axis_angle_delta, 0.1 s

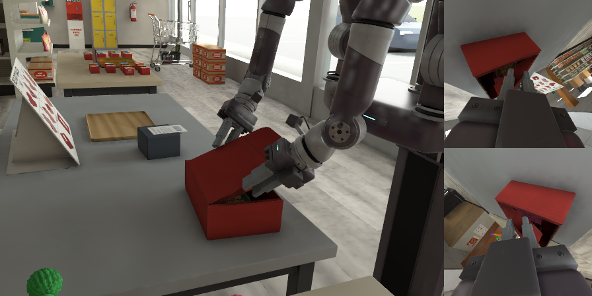R 447 -116 116, 56 48 -68, -78 5 -62, 20. L 446 129 117, 56 -48 -67, 78 5 62, 19. Base. Camera 716 832 472, -26 -90 -34, -96 26 4

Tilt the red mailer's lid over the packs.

right position: -0.1 0.2 -0.2; rotation: 0.25 0.94 0.24 0.7; gripper: 1.6
left position: -0.1 -0.2 -0.2; rotation: 0.00 0.75 -0.66 0.8; gripper: 1.6
base: 0.0 0.0 0.0
